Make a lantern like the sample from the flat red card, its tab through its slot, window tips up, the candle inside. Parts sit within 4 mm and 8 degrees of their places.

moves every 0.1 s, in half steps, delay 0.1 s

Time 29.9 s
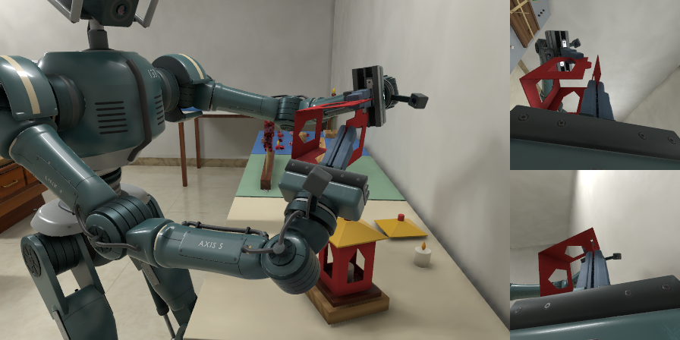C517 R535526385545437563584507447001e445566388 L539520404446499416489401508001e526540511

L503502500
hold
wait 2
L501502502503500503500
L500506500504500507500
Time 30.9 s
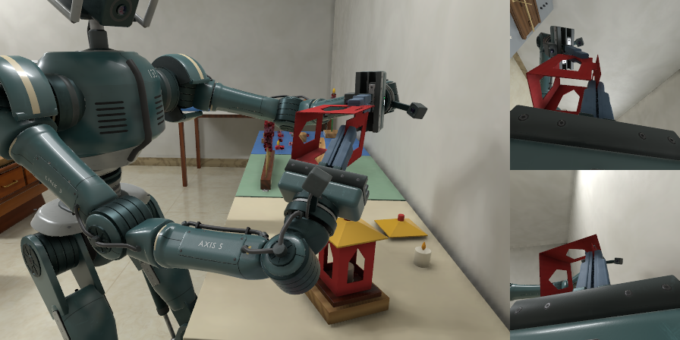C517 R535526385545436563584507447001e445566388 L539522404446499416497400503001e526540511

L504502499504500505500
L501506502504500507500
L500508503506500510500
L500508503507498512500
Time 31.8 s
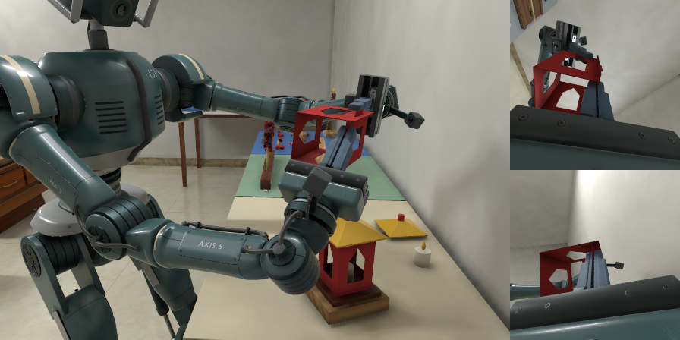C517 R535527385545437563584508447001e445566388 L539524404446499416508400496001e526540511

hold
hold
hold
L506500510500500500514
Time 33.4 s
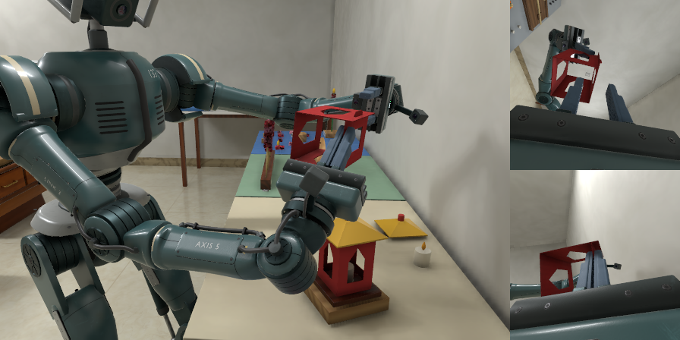C517 R534527384550441563582510444001e440571387 L547527415448504415504400493046e526539519

R457522476485526538500 L544580534524484467500
R450526474484528543500 L551590538527482461500
R447526474483528545500 L553596541528482458500
R447528474483528545500 L556596542529480457500
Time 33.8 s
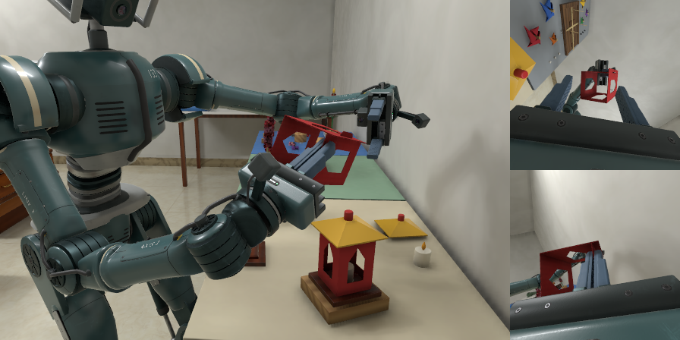C517 R525532380573463557567523429001e425581383 L556542422461527412484404477070e526538525

R446528473483528545500 L557598543531480456500
R444528471482528544500e416486440 L559594545529480457500e493488535
R443530470483528545500e426476447 L560594546530480459500
R442530468483530545500e436468449 L560594549530480459500
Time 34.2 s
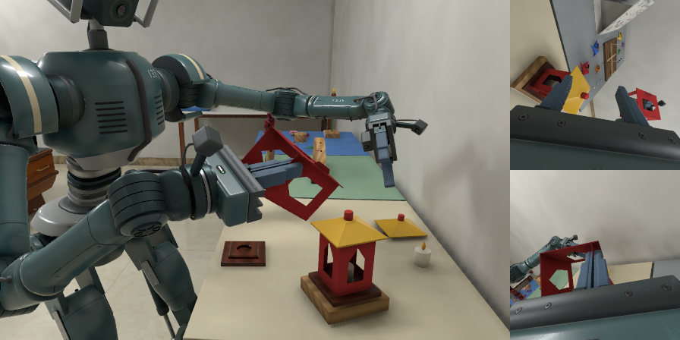C517 R512539372592503539536531412001e400580366 L570566433490558419457424451070e524535534

R442530465483530545500e447464453 L560592549529480457500
R439530465483530545500 L560592549529480457500
R438528463483530545500 L560590549530480459500
R436528465483530548500 L561592551530480459500
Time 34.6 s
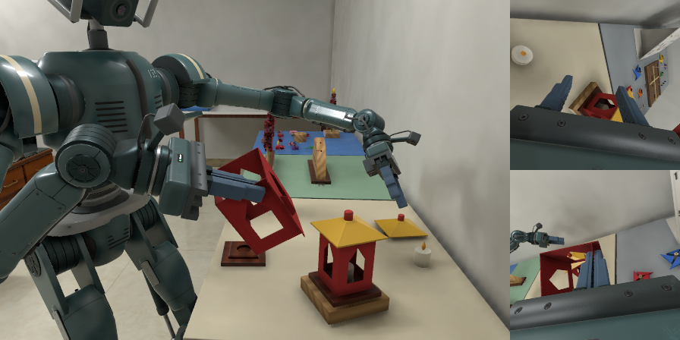C517 R500544366592534518509527404001e392574359 L582583442519571432446450433070e522536538

R435528466482528547500 L560588549528480458500
R436526468483528545500 L554582546527482461500
R440522469485526541500 L549570542526484465500
R451518476489520533500 L540554535521486472500
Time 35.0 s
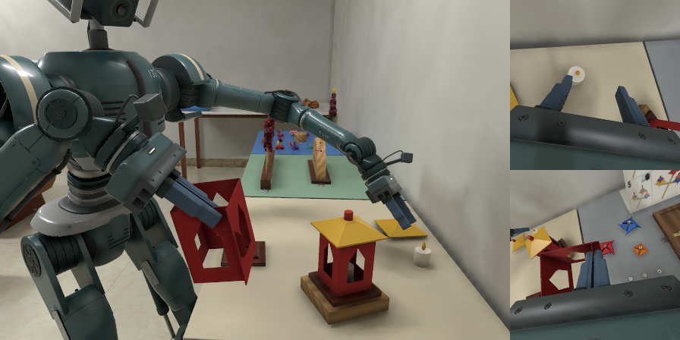C517 R486550358576565492480511403001e388563351 L594602453549573452446483418070e522539536

R465512483491514523500 L527536522513490481500
R482506491495508512500 L513518512507494489500
L504506505
hold
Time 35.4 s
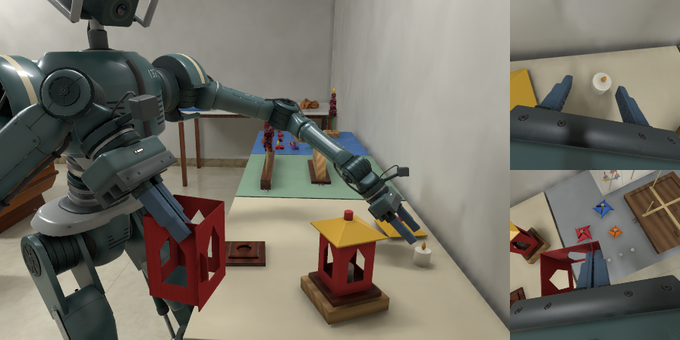C517 R478553354561576479468500405001e389558348 L600610458564568464451500413070e522544534

hold
L504514489500500500480
L510528478
L512534474
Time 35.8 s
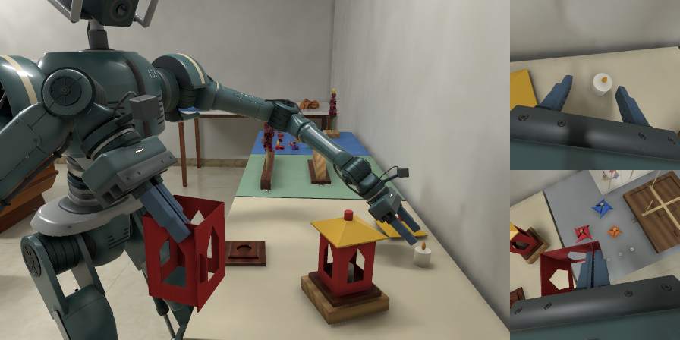C517 R478553354561576479468500405001e389558348 L601612457564568464451500413069e522545532

L513532476
L512528480
L510522487
L509518492
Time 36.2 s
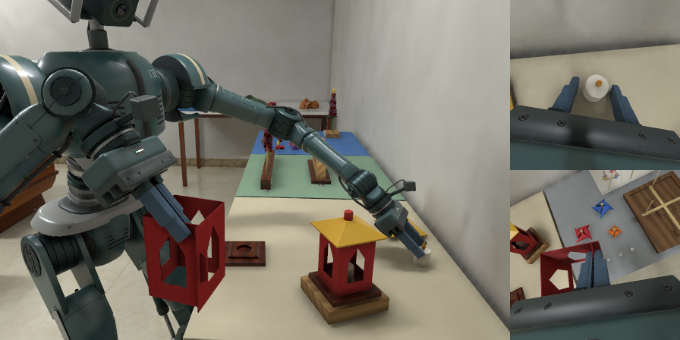C517 R478553354561576479468500405001e389558348 L603618452564568464451500413050e522549523

L510516494
L507510496
L503504500
hold
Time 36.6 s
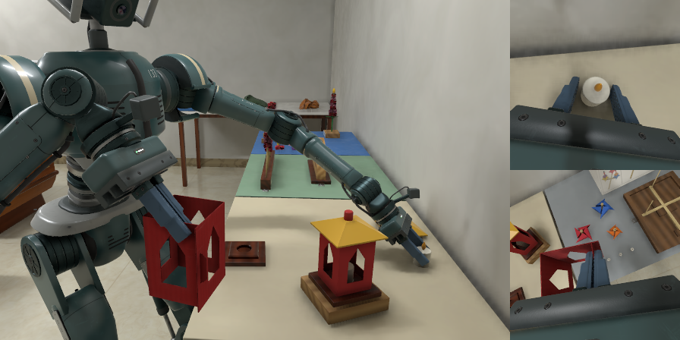C517 R478553354561576479468500405001e389558348 L605622450564568464451500413050e522551519

L499500498500500500481
hold
hold
hold
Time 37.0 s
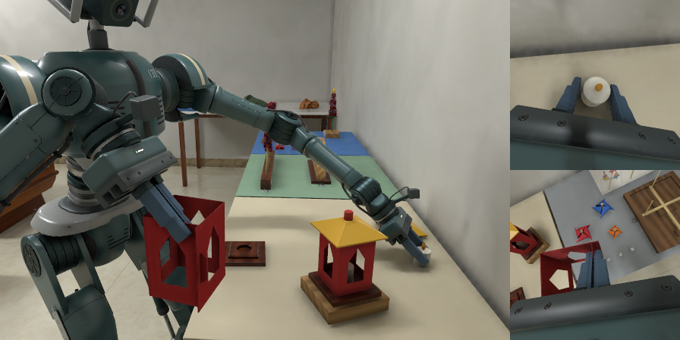C517 R478553354561576479468500405001e389558348 L605622450564568464451500413038e522551519

hold
hold
L497474500
L487450500500504500500
L457448505500512500500
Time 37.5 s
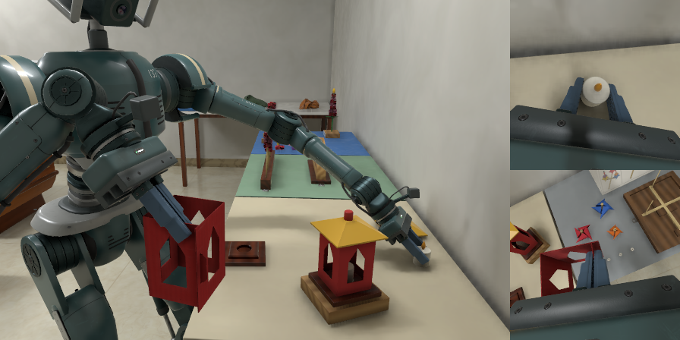C517 R478553354561576479468500405001e389558348 L605620450564568464451500413037e522550520

L424462509500522500500e495468580
L403478512500528500500
L393492512498530501500
L388498513498530501500
